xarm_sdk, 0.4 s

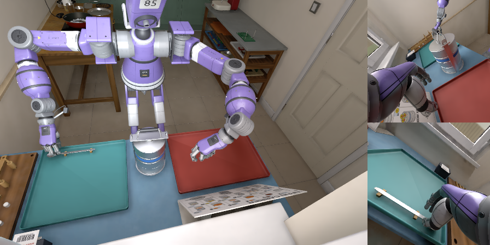R 351 -452 53, 4 0 -100, 100 1 4, 22, tips 15 28 124, 24 65 126, 6 65 125, -10 41 67. L 592 194 206, 0 0 -100, -6 100 0, 54, tips 15 -12 124, 24 -81 125, 6 -81 126, -10 -40 66. Base. Camera 990 -51 879, -65 22 -73, 22 97 10
right.set_servo_cartesian([351.3, -451.9, 52.6, 177.6, -0.1, 90.3])
right.set_gripper_position(195)
right.move_thumb(15.2, 28.3, 124.2)
right.move_index(23.6, 65.4, 125.7)
right.move_middle(6.1, 65.2, 125.1)
right.move_ring(-10.0, 40.6, 66.5)
left.set_servo_cartesian([592.0, 193.6, 206.4, 180.0, 0.0, -176.7])
left.set_gripper_position(477)
left.move_thumb(14.8, -12.3, 124.2)
left.move_index(23.9, -81.1, 125.2)
left.move_middle(6.2, -81.3, 125.6)
left.move_ring(-9.9, -40.4, 66.0)
base.move(0.0, 0.0, 0.0)

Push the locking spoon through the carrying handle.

right.set_servo_cartesian([350.3, -455.9, 52.6, 177.6, 0.0, 90.3])
right.set_gripper_position(191)
right.move_thumb(14.7, 28.8, 124.3)
right.move_index(23.8, 64.9, 125.8)
right.move_ring(-10.0, 40.6, 66.6)
left.set_servo_cartesian([592.1, 193.5, 206.6, 180.0, 0.0, -176.7])
left.set_gripper_position(478)
left.move_thumb(14.4, -12.1, 124.2)
left.move_index(23.9, -81.3, 125.2)
left.move_middle(6.2, -81.6, 125.6)
left.move_ring(-9.9, -40.4, 66.1)
base.move(0.0, -0.1, 0.0)
